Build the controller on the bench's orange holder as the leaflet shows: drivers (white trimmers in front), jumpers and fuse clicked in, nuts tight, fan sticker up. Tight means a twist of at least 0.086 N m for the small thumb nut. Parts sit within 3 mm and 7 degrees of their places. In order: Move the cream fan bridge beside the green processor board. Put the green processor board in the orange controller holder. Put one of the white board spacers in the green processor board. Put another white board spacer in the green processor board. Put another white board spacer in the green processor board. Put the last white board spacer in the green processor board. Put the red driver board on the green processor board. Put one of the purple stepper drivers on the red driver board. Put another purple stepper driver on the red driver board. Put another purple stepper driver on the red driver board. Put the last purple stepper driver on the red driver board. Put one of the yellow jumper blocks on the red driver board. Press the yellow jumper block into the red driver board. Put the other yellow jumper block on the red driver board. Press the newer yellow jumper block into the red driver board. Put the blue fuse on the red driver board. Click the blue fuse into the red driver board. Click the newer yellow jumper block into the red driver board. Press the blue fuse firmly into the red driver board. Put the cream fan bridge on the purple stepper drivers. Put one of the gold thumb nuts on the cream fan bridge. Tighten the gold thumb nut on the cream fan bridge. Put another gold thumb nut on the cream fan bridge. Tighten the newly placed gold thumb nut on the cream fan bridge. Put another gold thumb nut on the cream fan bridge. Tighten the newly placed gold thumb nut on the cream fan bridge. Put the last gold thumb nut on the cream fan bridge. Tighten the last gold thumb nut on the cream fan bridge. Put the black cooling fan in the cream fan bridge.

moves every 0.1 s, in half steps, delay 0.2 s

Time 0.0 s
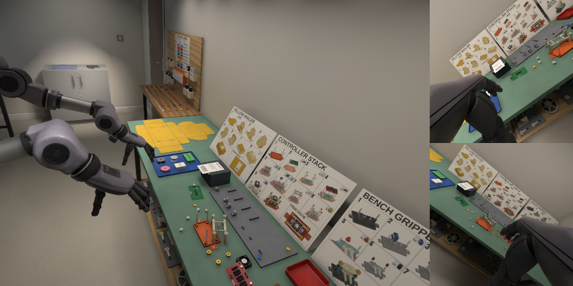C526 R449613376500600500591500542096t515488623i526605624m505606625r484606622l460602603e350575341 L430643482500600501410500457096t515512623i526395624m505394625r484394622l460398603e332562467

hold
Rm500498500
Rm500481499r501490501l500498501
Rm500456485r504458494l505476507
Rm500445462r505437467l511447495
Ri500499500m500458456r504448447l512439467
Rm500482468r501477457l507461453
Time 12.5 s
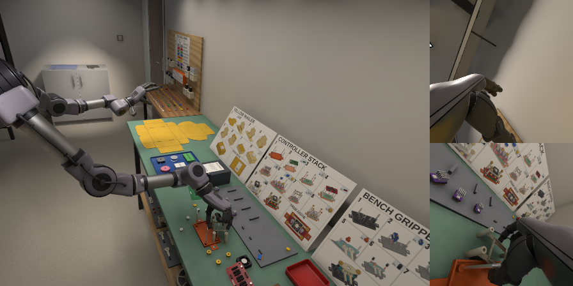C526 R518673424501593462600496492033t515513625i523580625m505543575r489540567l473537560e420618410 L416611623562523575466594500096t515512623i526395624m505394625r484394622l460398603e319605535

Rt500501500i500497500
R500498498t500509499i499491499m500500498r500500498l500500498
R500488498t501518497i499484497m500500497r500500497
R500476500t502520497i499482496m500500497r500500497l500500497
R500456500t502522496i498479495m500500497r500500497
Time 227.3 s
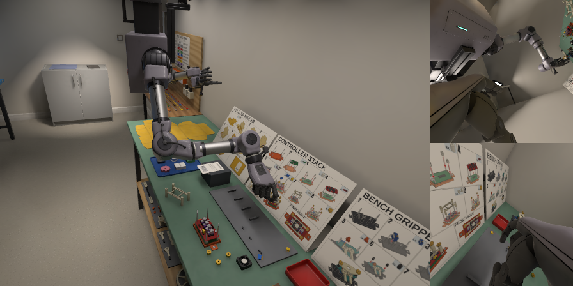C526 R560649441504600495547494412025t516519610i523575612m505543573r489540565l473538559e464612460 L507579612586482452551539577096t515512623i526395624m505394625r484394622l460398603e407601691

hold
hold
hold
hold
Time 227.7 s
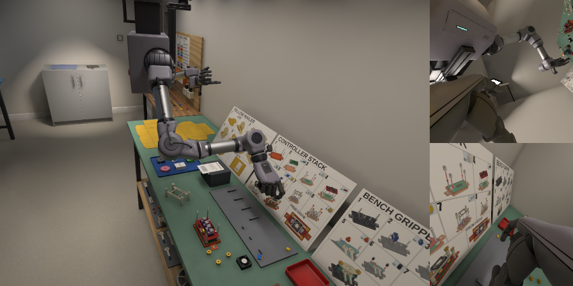C526 R564649444504600496549494413031t516515610i524578611m505544574r489540566l473537559e467612460 L507579613587482454549539578096t515512623i526395624m505394625r484394622l460398603e405601690

R500508500e500508500 L500508500e500508500
R500522500e500522500 L500522500e500522500
R500538500e500536502 L500538500e500538498
R500548500e500544504 L500548500e497548494
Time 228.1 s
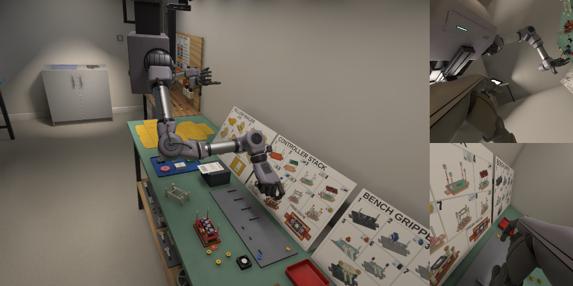C526 R564651444504600496549494413031t516515610i524578611m505544574r489540566l473537559e467612460 L507581613587482454549539578096t515512623i526395624m505394625r484394622l460398603e405601690

R500552500e499548504 L500552500e497550492
R500546500e498544502 L500546500e500544496
R500542500e500542500 L500542500e500542500
R500534500e500538496 L500534500e503534506
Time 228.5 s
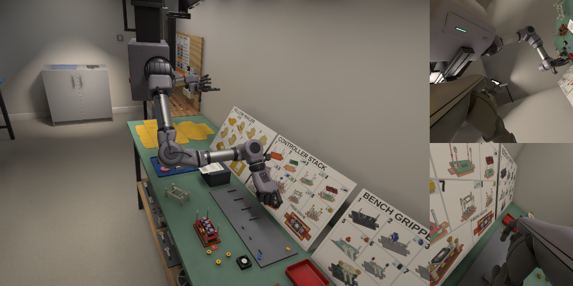C526 R564661444504600496549494413031t516515610i524578611m505544574r489540566l473537559e467621461 L507591613587482454549539578096t515512623i526395624m505394625r484394622l460398603e404611689

R500520500e501528494 L500520500e505522511
hold
hold
hold
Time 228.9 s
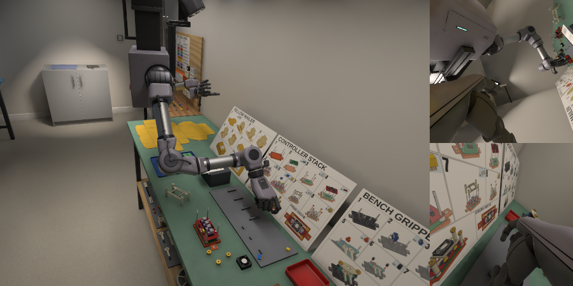C526 R564667444504600496549494413031t516515610i524578611m505544574r489540566l473537559e467629460 L507597613587482454549539578096t515512623i526395624m505394625r484394622l460398603e405618690

hold
hold
R503500492498498502500t500503498i500497498 L500500500
R508500481497496504500t500507498i500494498
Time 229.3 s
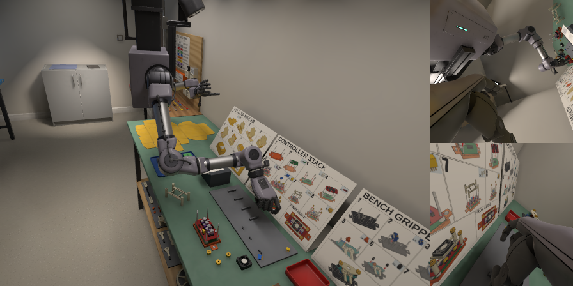C526 R564667444504600496549494413031t516515610i524578611m505544574r489540566l473537559e467630460 L507597613587482454549539578096t515512623i526395624m505394625r484394622l460398603e405618690

R514500464493494507500t500510499i499491499
R520500447489492509500t500511500i499489500
R528500430486488514500t500504500i500498499
R532502419484486516500t500507498i499493497m500500498r500500498l500500499
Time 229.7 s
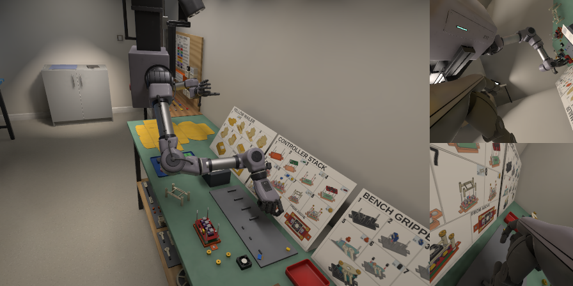C526 R566667438500600492553493415020t516522609i523571610m505544574r489540566l473537559e469629460 L507597614587482454549539578096t515512623i526395624m505394625r484394622l460398603e405618690

R534510413482484516500t500496500i500498500m500500501r500500499l500500501
R532520415482484514500t500499500i500496501m500500501r500500501
R527532424481486512500t500500501m500500501r500500501l500500501
R523536439483488510500
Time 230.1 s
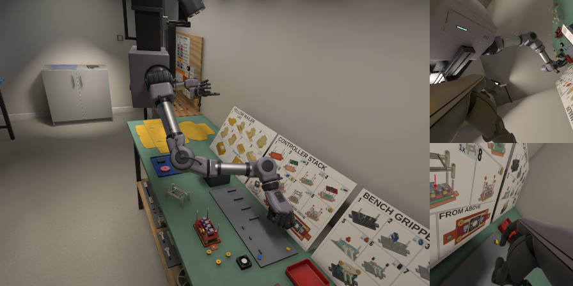C526 R572668420490597480562491422013t516526608i523565609m505544574r489540565l473537559e479626462 L507597613587482454549539578096t515512623i526395624m505394625r484394622l460398603e405618690

R515530460489492505500t500502499i500497499
R509522477492496503500t500509497i499491496m500500498r500500498l500500498
R505512489t500502500i500501500m500499500r500501500l500500499
R502504498498498500500i500503501m500500501r500500501
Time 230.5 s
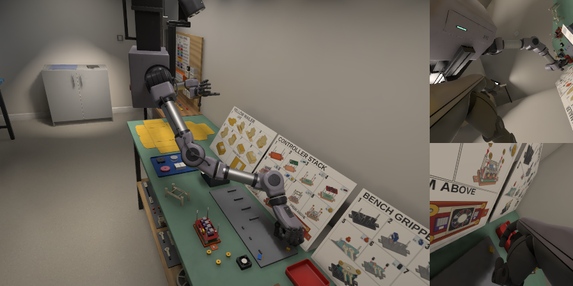C526 R576675408485594470568488428010t516528608i522562609m505544574r489540566l473537560e489625467 L507597613587482454549539578096t515512623i526395624m505394625r484394622l460398603e405618690

Rm500500501r500500501l500500501
R500500500
R502502500
R508512503500496500500
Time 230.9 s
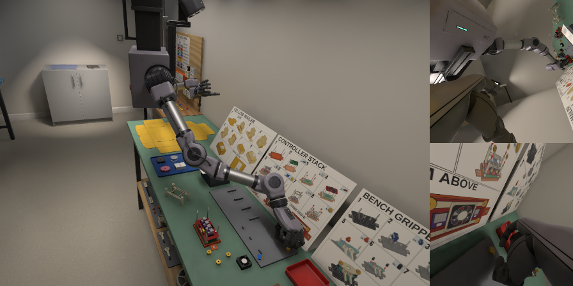C526 R577675407485594469569488429008t516530608i522563609m505543574r489540566l473537559e491624468 L507597613587482454549539578096t515512623i526395624m505394625r484394622l460398603e405618690

R515524504500492498500
R512526503500494498500
R506518499t500504500i500499500
R500512496t500507500i500495500
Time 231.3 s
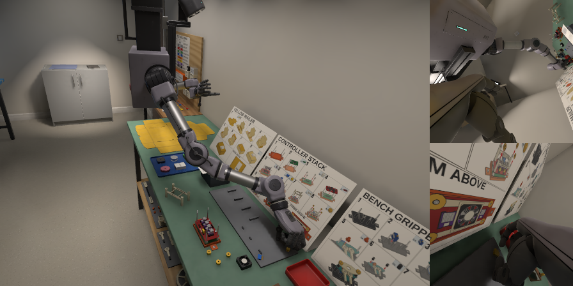C526 R578678407486594468571487431009t516530608i522563609m505543574r489540566l473537560e492624470 L507597613587482454549539578096t515512623i526395624m505394625r484394622l460398603e405618690

hold
R500504500t500503500i500495500
Rt500502500i500495500
Rt500498500i500499500
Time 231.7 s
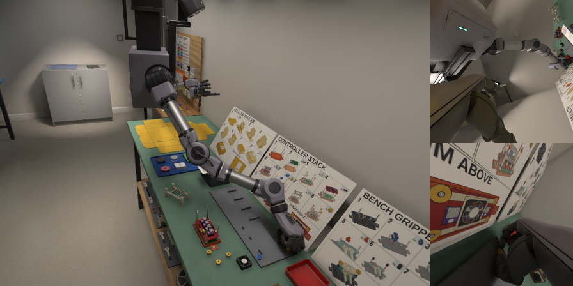C526 R579681407487594468572487432001t516535608i522559609m505543574r489540566l473537560e494624471 L507597613587482454549539578096t515512623i526395624m505394625r484394622l460398603e405618690

Rt501501498i500498498m500500498r500500498l500500498
R498502500t501502498i500498498m500500497r500500497
R498500500t501503499i500497499m500500497r500500497l500500497
R500496500t501502500i500498500m500500497r500500497
R500488500t500502500m500500497r500500497l500500498
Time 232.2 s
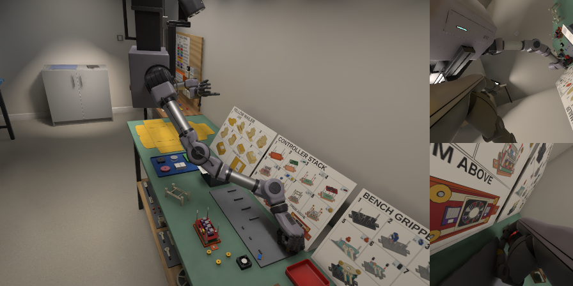C526 R579681407487594468572487432001t515535607i522557609m505544573r489540564l473537558e494624472 L507597613587482454549539578096t515512623i526395624m505394625r484394622l460398603e405618690

R498482502m500500497r500501498l500501498
R491470509506504497500i500497499
R482460518511508495500
R468470534519514490500
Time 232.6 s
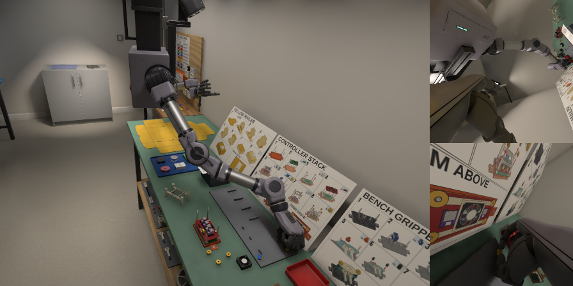C526 R579679407487594468572487432001t515535608i522557610m505544569r489540561l473538556e493624471 L507597613587482454549539578096t515512623i526395624m505394625r484394622l460398603e405618690

R452484552526520483500
R438494570531526476500t501503499
R433500577533530474500t501504498i500497498m500500499r500500499l500500499
R431500579535530472500i500496498
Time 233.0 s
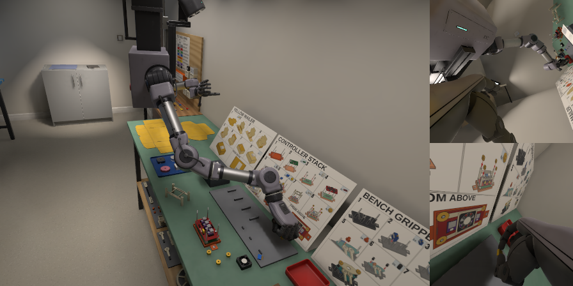C526 R573673415493598481564490424000t515535608i522557610m505544568r488541561l473538555e480625461 L507597613587482454549539578096t515512623i526395624m505394625r484394622l460398603e405618690

R431500579534530468500t501505498m500501498r500501498l500501498
R429502579532530466500m500501498r500501498
R428504583530530466500
R433504579526528467500m500500499r500500499
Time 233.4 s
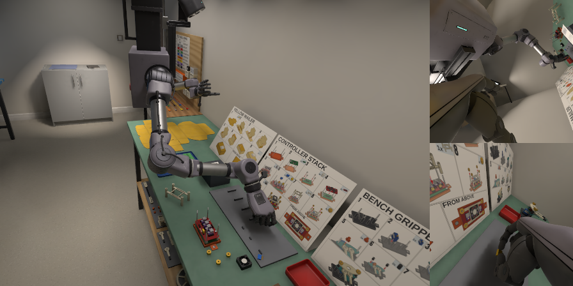C526 R559673432514599503544497410000t515535608i522557610m505544567r488541560l473539554e459617446 L507597613587482454549539578096t515512623i526395624m505394625r484394622l460398603e405618690

R439506576524526467500
R451514560519520473500
R465522543514514480500
R481524523507508489500
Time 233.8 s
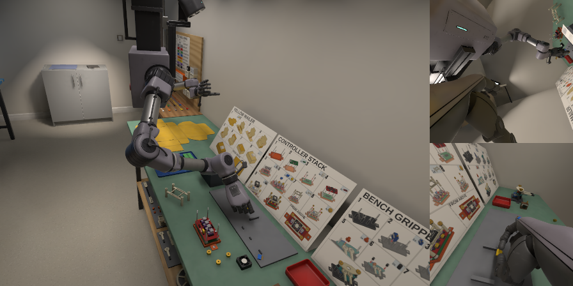C526 R547673448537592514527504404000t515535608i522557610m505544565r488542558l472539553e445607439 L507597613587482454549539578096t515512623i526395624m505394625r484394622l460398603e405618690

R493520509503504496500t501502499i500497498
R500510502m500500501r500500501l500500501
Rm500500502
Rt500502499r500499502
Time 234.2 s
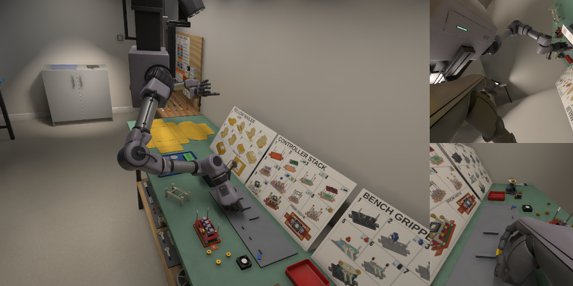C526 R541677456550585517518509402000t515535608i522557610m505544565r488542558l472539553e436617447 L507597614587482454549539578096t515512623i526395624m505394625r484394622l460398603e405618690

Rl500499501
R500502500
R498506498
R498510496
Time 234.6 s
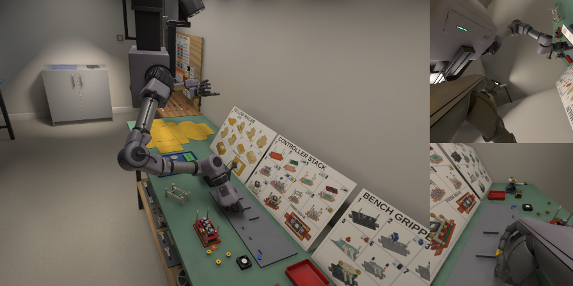C526 R541678456550585517518510402001t515535608i522557609m505544567r488541560l473539554e436618447 L507597613587482454549539578096t515512623i526395624m505394625r484394622l460398603e405618690

R498512496
R500508498i500498499m500500501
R500504500t500501500i500499500
Rt500499500i500501500m500500499
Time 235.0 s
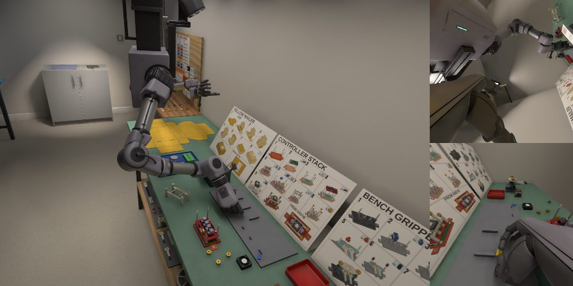C526 R541679455550585518518510402001t515535608i522557609m505544567r488541560l473538554e435619448 L507597613587482454549539578096t515512623i526395624m505394625r484394622l460398603e405618690

Rm500500499
Rt500498500i500502500
Rt500496500i500504500m500499503r500499502l500500502
Rt500495500i500506500m500499505r500499504l500499503
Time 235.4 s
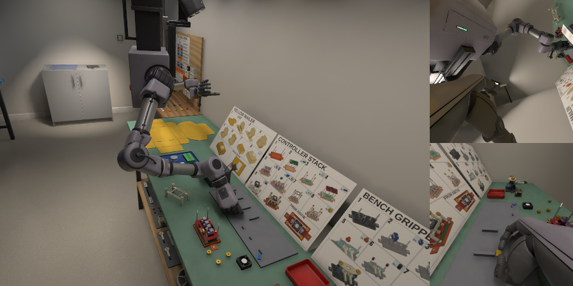C526 R541680455550585518518510402002t515534608i522557609m505544567r488541560l473538554e435619449 L507597613587482454549539578096t515512623i526395624m505394625r484394622l460398603e405618690

Rm500500505r500499505l500499504
Rt500498500m500500504
Rm500500503r500500502l500500502
hold
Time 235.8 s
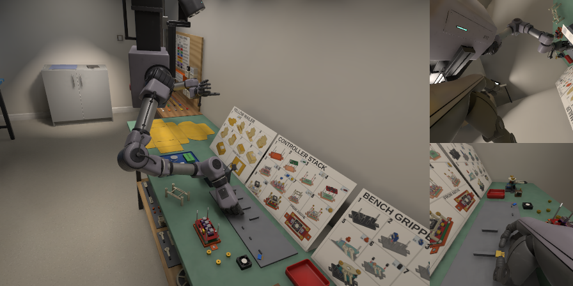C526 R541680455550585518518510402008t515530608i522563609m505543571r489540563l473538557e435619449 L507597613587482454549539578096t515512623i526395624m505394625r484394622l460398603e405618690

Rr500500501
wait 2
R500496500 L500496500
R500484500e498484500 L500484500e500484500
R500466500e498468502 L500466500e500466500
R500454500e500452498 L500454500e500454502
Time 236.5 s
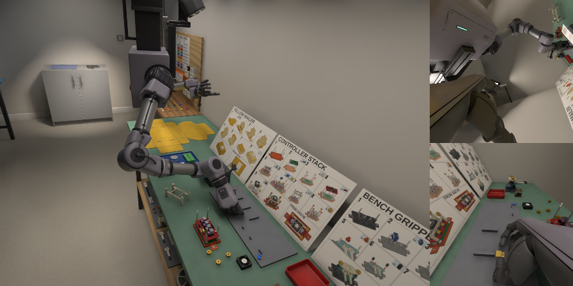C526 R541680455550585518518510402009t515529608i522563609m505543574r489540566l473538559e435619448 L507597613587482454549539578096t515512623i526395624m505394625r484394622l460398603e405618690

R500448500e503446490 L500448500e503450508
R500450500e503448492 L500450500e503452506
R500456500e500456498 L500456500e500456502
R500462500e497464504 L500462500e498462496
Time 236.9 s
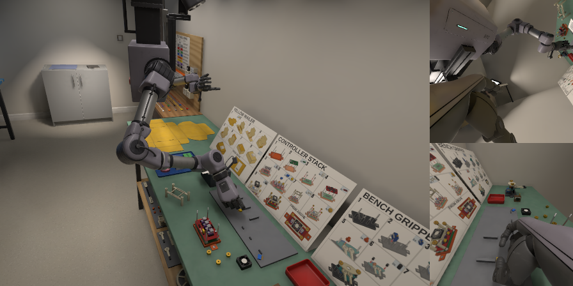C526 R540670455550585517518510402009t515529608i522563609m505543574r489540566l473538559e436609447 L507587613587482454549539578096t515512623i526395624m505394625r484394622l460398603e405609691

R500476500e494480515 L500476500e495474489
hold
L500498500
hold
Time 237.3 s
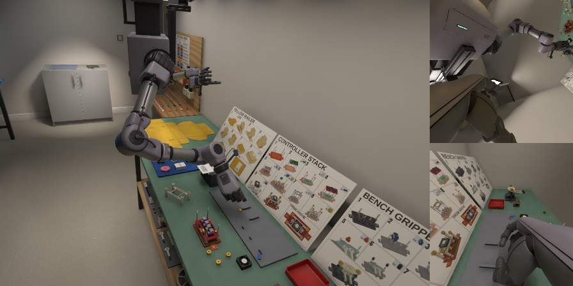C526 R541662455550585518518510402009t515529608i522563609m505543574r489540566l473538559e435602448 L507579613587482454549539578096t515512623i526395624m505394625r484394622l460398603e405601690

hold
hold
R500500500497500504500
R500502500494500513500
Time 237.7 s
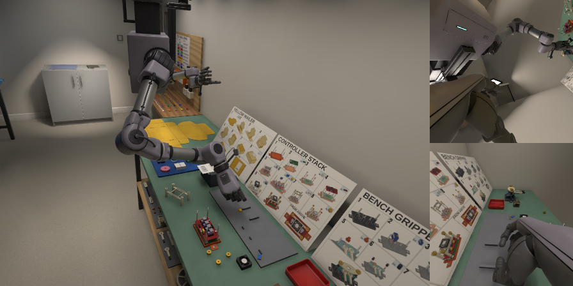C526 R541662455550585518518510402009t515529608i522563609m505543574r489540566l473538559e435602449 L507579613587482454549539578096t515512623i526395624m505394625r484394622l460398603e405601690

R502506504489500524500
R505512505484502534500
R507516507480504547500
R507520507477504555500
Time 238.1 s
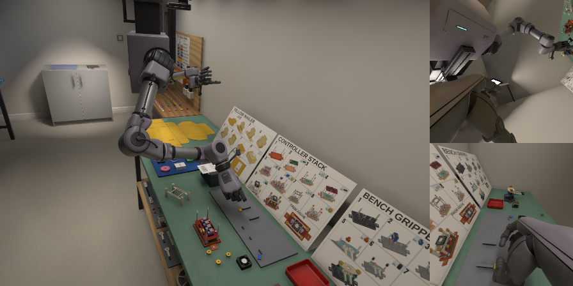C526 R540663455542590513517506402009t515529608i522563609m505543574r489540566l473538559e437606452 L507579613587482454549539578096t515512623i526395624m505394625r484394622l460398603e405601690

R507522507475502557500
R507524509475502557500
R505528509476504553500
R505532507479504545500
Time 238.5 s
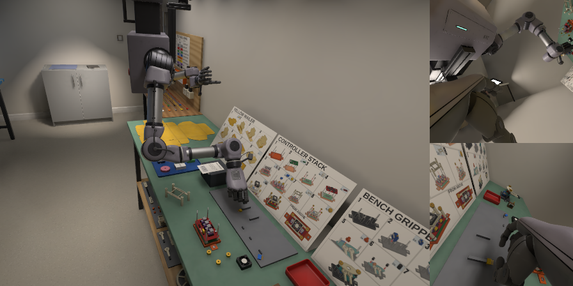C526 R540667455506600497515496401009t515529608i522563609m505543574r489540566l473538559e451623472 L507579613587482454549539578096t515512623i526395624m505394625r484394622l460398603e405601690

R502530504486502530500
R500524502490500519500
R500512500
hold
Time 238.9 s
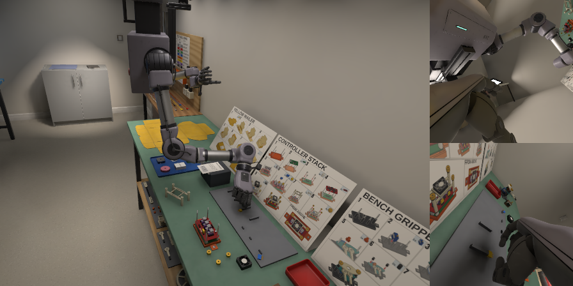C526 R540673457474595484515488402009t515529608i522563609m505543574r489540566l473538559e466628489 L507579614587482454549539578096t515512623i526395624m505394625r484394622l460398603e405601690

hold
R505514495
R507526493
R505526493
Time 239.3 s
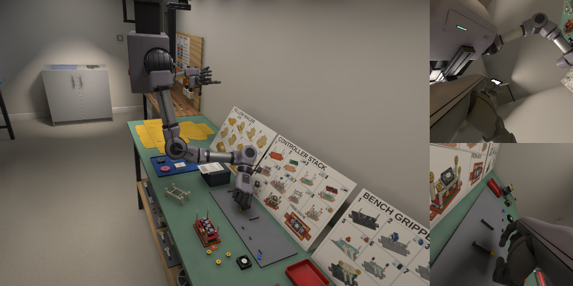C526 R540675457470594482516486402009t515529608i522563609m505543574r489540566l473538559e468628491 L507579613587482454549539578096t515512623i526395624m505394625r484394622l460398603e405601690

R501520496t500502500i500499500
R500512498t500505500i499495500
R500508498
Ri499495500
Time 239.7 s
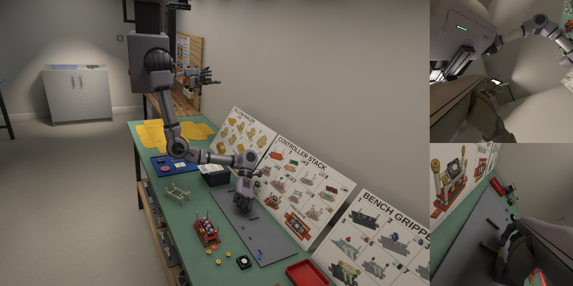C526 R541680455470594482516486402009t515529608i522563609m505543574r489540566l473538559e470628492 L507579613587482454549539578096t515512623i526395624m505394625r484394622l460398603e405601690

Rt500502500i499495500
Rt501502500i500495500
Rt501500500i500501500
R498500500t501501499i500499499r500500499
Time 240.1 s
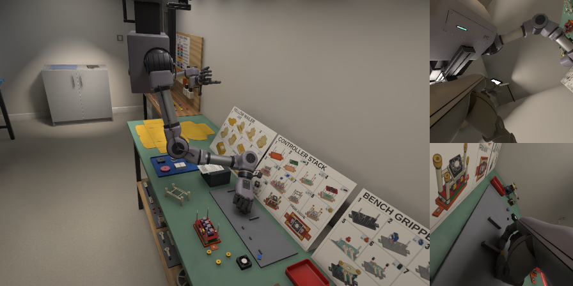C526 R541681455471594482516486402002t515533608i522557610m505543574r489540566l473538559e470628492 L507579614587482454549539578096t515512623i526395624m505394625r484394622l460398603e405601690

Rt501503498i500497497m500500497r500500497l500500498
R500496500i500496498
R500486500t500503499i499495498m500500497r500500497l500500497
R500480500502500498500i500496499m500500497r500500497
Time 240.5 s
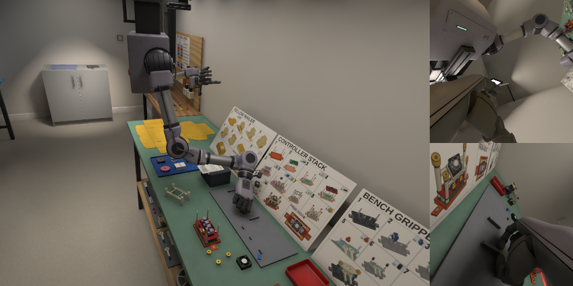C526 R541681455471594482516486402001t516534608i522557609m505543574r489540565l473538559e469628492 L507579613587482454549539578096t515512623i526395624m505394625r484394622l460398603e405601690

R500478500505500489500m500500497l500500498
R498478498510500481500i500498499m500500497r500500497l500500498
R496484499516498466500t500502499m500500497r500501498l500501498
R496494499520498451500m500500499
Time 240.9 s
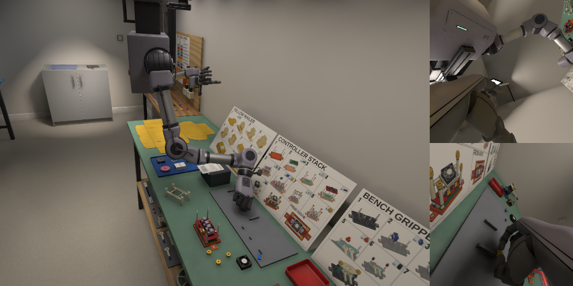C526 R541677455474595483516487402001t515534608i522555609m505544569r489540561l473538556e468628490 L507579614587482454549539578096t515512623i526395624m505394625r484394622l460398603e405601690

R494500499525498441500r500501500l500501500
R494502499528496434500t501503499i500497499r500501501
R494502499528496436500
R496502500527496440500t501504499
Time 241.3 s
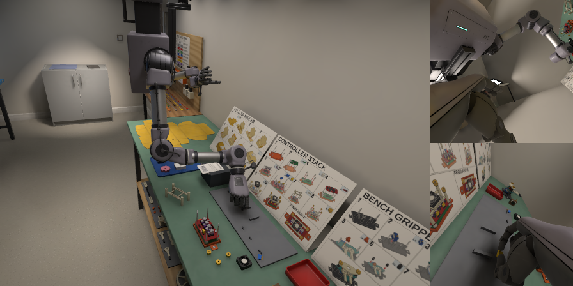C526 R541676455507600497514496401001t515534608i522555609m505544567r488541559l473539554e452625477 L507579614587482454549539578096t515512623i526395624m505394625r484394622l460398603e405601690

R498502500524496451500t501505498i500496498m500501499r500500499l500500499
R498504500518498464500m500501498r500500498l500501498
R500508500511498478500r500501498 L500500500
R500514502505498491500
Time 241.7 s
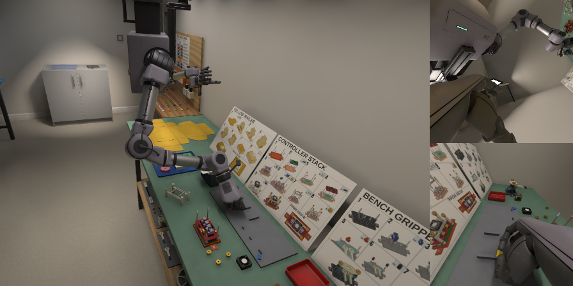C526 R542676456547587516518508402001t515534608i522555609m505544567r488542560l473539554e435616463 L507579613587482454549539578096t515512623i526395624m505394625r484394622l460398603e405601690

Rt501503499i500497499
R500502500500500498500m500499501r500499501l500499501
R500500498m500499502r500499502l500499502
hold
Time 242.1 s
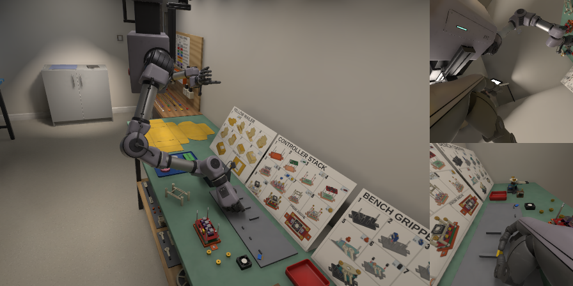C526 R542677457555581520520511403001t515534608i522555610m505545565r488542558l472540552e432615462 L507579614587482454549539578096t515512623i526395624m505394625r484394622l460398603e405600690

R500502500502498502500
R500506496506488503500
R499508490511478507500
R499508490509482505500
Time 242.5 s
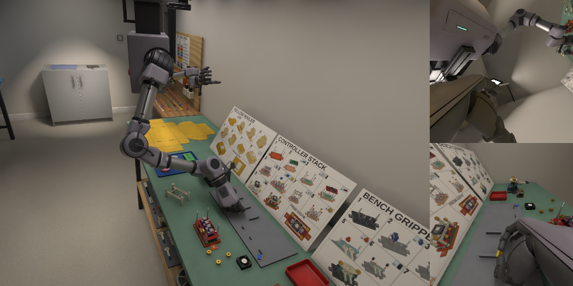C526 R542678456555581521520512403001t515534609i522555610m505544567r488541560l473539554e432614462 L507579614587482454549539578096t515512623i526395624m505394625r484394622l460398603e405600690

R501506496t500503499i500498499
Rt500501500i500499500
Rt500499500i500501500
hold
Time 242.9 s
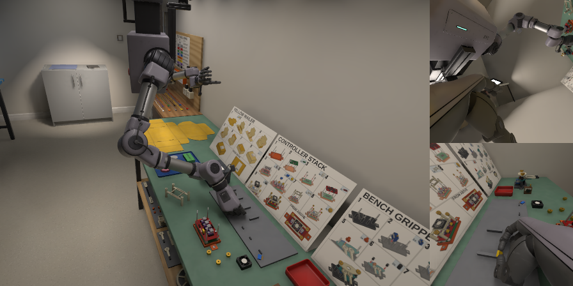C526 R542679455550581531530517406001t515534609i522555610m505544567r488541560l473539554e433610457 L507579613587482454549539578096t515512623i526395624m505394625r484394622l460398603e405600690

Rt500498500i500501500
Rt500498500i500502500
Rt500497500i500505500m500500502r500500502l500500501
Rt501495500i501507500m500500504r500499504l500499503
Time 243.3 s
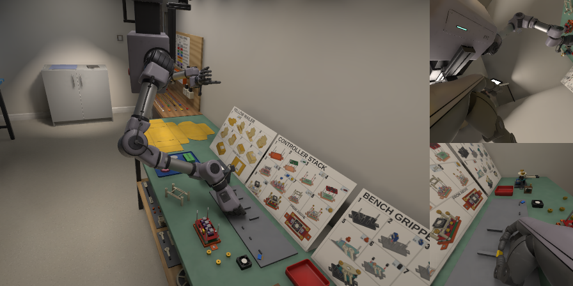C526 R542679456550581531530517406002t515533609i522556610m505544567r488541560l473539554e433610457 L507579613587482454549539578096t515512623i526395624m505394625r484394622l460398603e405600690

Rt500497500m500500505r500499504l500499504
Rt500499500m500500504r500499504
Rm500500503l500500502
hold
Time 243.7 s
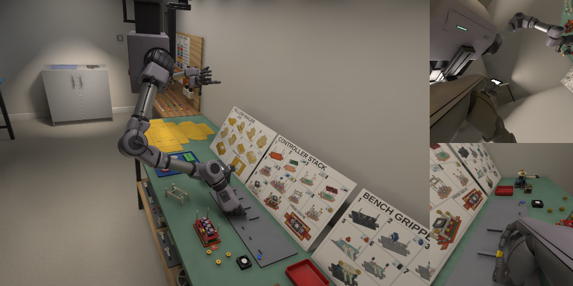C526 R542679456550581531530517406010t515528609i522562610m505543571r489541563l473538557e433610457 L507579613587482454549539578096t515512623i526395624m505394625r484394622l460398603e405600690

Rl500500501
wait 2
R500494500
R498486500
R500474500
R500468500
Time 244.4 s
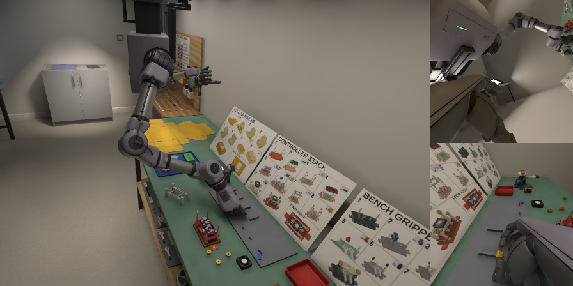C526 R542679456550581531530517406010t515529609i522563610m505543574r489540566l473538559e433610457 L507579614587482454549539578096t515512623i526395624m505394625r484394622l460398603e405600690

R500472500
R500482500
R500490500
hold
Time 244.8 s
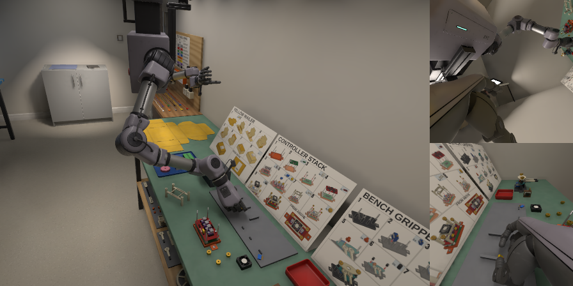C526 R542673456550581531530517406010t515529609i522563610m505543574r489540566l473538559e433605451 L507579613587482454549539578096t515512623i526395624m505394625r484394622l460398603e405600690

R500500500
hold
hold
Rt500498503i500505505
Rt499487512i501517514
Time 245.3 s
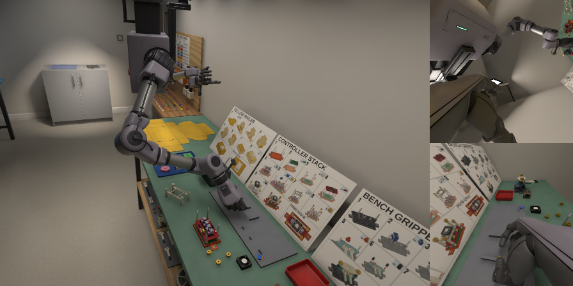C526 R542672456550581531530517406010t515529609i522563610m505543574r489540566l473538559e434603450 L507579613587482454549539578096t515512623i526395624m505394625r484394622l460398603e405600690

Rt500475515i503532515
Rt501469512i503532509
Rt501472503i502523500
hold
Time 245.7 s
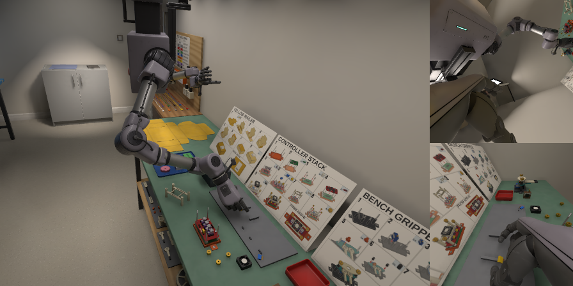C526 R542672456550581531530517406040t515511623i524589626m505543574r489540566l473538559e434603450 L507579613587482454549539578096t515512623i526395624m505394625r484394622l460398603e405600690

Rt500492498
hold
hold
hold
R500496500500500502500t500502501i500501500
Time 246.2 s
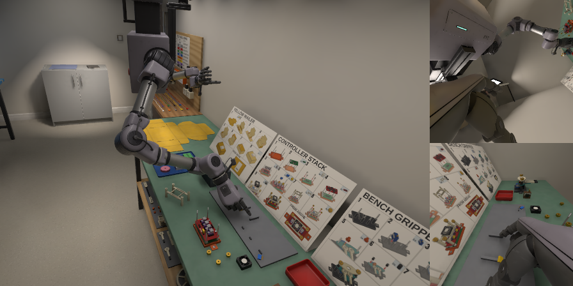C526 R542672456550581531530517406069t515488623i525600626m505543574r489540566l473538559e434603450 L507579613587482454549539578096t515512623i526395624m505394625r484394622l460398603e405600690

R500494500497500506500t500505501i500497499
R502494502493502511500t500508501i500494499
R502496504490502515500t500510501i499491500
R502496504487502522500t500511501i499491500
R504498503483502526500t500508499i499490500
